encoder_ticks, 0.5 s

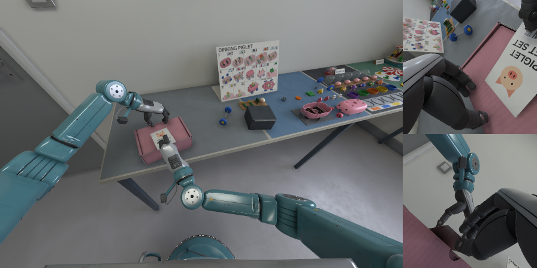R joints 40 7 -82 95 -73 -55 92, 483 134 865, 83 37 -42, 35 24 90, 9, tips 15 30 124, 21 54 125, 4 54 125. L joints 62 32 -41 82 69 -73 -38, 610 185 853, 12 6 -99, -42 91 1, 40, tips 15 -19 125, 21 -76 126, 4 -72 126. Torso joints 234. Base. Camera 176 -1 1283, 65 -1 -76, -2 -100 0
2504,2133,1116,3133,1213,1418,3090,9,15,30,124,21,54,125,4,54,125,2757,2417,1587,2978,2831,1213,1611,40,15,-19,125,21,-76,126,4,-72,126,234,0,0,2048

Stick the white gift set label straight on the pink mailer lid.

2504,2132,1116,3130,1213,1418,3093,0,16,47,119,20,45,121,4,49,123,2728,2427,1585,3019,2810,1228,1646,37,15,-20,125,21,-73,126,4,-72,125,234,0,0,2048
